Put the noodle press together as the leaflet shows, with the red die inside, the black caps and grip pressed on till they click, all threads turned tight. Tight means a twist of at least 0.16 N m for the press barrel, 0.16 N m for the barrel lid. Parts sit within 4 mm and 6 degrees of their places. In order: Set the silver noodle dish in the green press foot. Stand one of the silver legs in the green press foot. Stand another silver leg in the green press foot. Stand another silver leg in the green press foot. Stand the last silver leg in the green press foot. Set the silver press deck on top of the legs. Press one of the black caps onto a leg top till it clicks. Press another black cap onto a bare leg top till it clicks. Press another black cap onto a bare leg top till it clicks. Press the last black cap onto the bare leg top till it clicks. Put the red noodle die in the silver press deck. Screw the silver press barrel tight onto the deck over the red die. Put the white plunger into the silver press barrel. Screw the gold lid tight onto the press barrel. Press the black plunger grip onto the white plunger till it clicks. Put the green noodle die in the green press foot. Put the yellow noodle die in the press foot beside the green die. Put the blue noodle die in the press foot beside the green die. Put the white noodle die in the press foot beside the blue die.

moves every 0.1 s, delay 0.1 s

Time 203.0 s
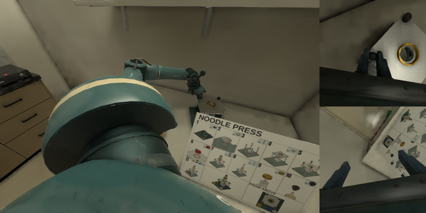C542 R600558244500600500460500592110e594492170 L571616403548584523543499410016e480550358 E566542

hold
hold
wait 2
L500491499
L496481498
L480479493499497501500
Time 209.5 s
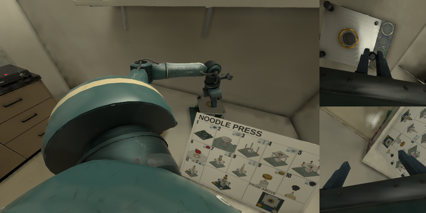C542 R600558244500600500460500592110e594492170 L581604368533594497495499400016e489551358 E566542

L537508500501513499500
L528516500501507499500
L516519501
L507517501500500500500
L501510501500500500500
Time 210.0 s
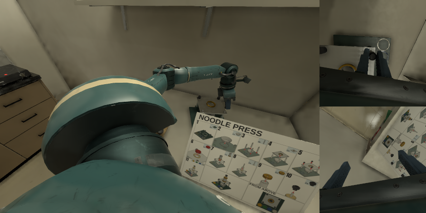C542 R600558244500600500460500592110e594492170 L599608368532594491475499403016e509555354 E566542

L500504500
hold
hold
hold
L499501500
L499503500
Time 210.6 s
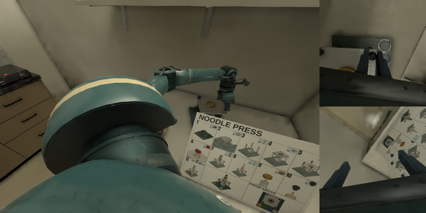C542 R600558244500600500460500592110e594492170 L600611368532594491475499403016e510556353 E566542

L499505500
L500506500
L500506500
L500506500
L500506500
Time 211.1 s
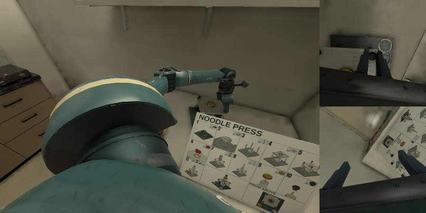C542 R600558244500600500460500592110e594492170 L599614368532594491475499403016e509557353 E566542

L500506500
L499506500
L499507500
L498509500
L498512500
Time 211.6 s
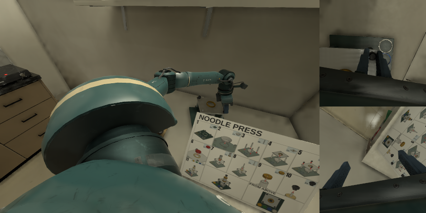C542 R600558244500600500460500592110e595492170 L600615368533594491475499403016e510558353 E566542

L497514500
L497517500
L497519500
L496521500
L495523500
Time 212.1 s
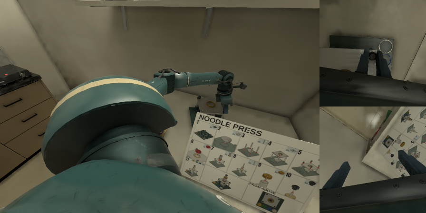C542 R600558244500600500460500592110e595492171 L600616369535593491475500403017e509558354 E566542

L495524500
L495524500
L495527499
R502501503 L500502501499500502500
hold
